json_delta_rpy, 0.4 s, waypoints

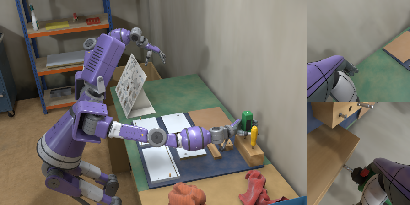R 872 -307 982, 94 -35 -7, 35 94 0, 49, tips 15 12 125, 21 75 125, 4 75 125, -12 77 122. L 503 364 1129, 0 0 -100, -100 1 0, 96, tips 15 12 123, 21 -106 124, 4 -106 125, -13 -107 122. Base. Camera 136 -1660 1999, 14 86 -49, 98 -20 -6

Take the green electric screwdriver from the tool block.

{"right": {"position": {"x": 0.1, "y": 0.0, "z": -0.1}, "grip": 0.36, "thumb": {"thumb_x": 0.0, "thumb_y": 7.4, "thumb_z": 0.0}, "index": {"index_x": 0.0, "index_y": -8.1, "index_z": 0.0}, "middle": {"middle_x": 0.0, "middle_y": -8.1, "middle_z": 0.0}, "ring": {"ring_x": 0.0, "ring_y": -8.1, "ring_z": 0.0}}, "left": {"position": {"x": 0.1, "y": 0.0, "z": 0.0}}, "base": {"forward": 0.0, "left": -0.1, "turn_left": 0.0}}
